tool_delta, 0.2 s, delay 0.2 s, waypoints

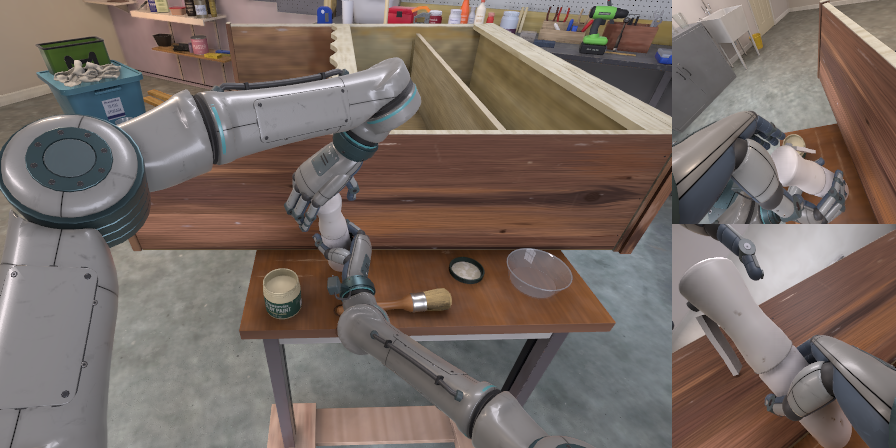R -17 475 593, -67 7 73, 66 -38 65, 28, tips 18 25 124, 24 70 122, 3 66 125, -12 72 119, -27 79 107. L -21 353 523, 11 92 38, 92 -24 31, 79, tips 8 -1 122, 21 -95 122, 4 -95 123, -13 -96 119, -28 -95 102. Camera 615, 0 61 79, 100 0 0

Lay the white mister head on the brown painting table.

R500500500500500500485t500539487i499484496m501487496r501493499l501494501 L501502500500502596500t500501500i501500500l500500500
